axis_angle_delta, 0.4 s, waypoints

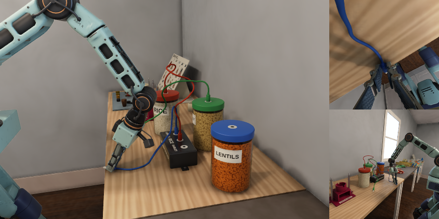R 421 -1 25, -43 24 -87, -47 -88 -1, 14. Base. Camera 456 -828 487, 18 93 -32, 98 -20 -4

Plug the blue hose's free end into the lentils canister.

position: 8.1 -4.1 11.8; rotation: -0.26 -0.96 0.08 26.7; gripper: 0.0
base: 0.0 0.0 0.0
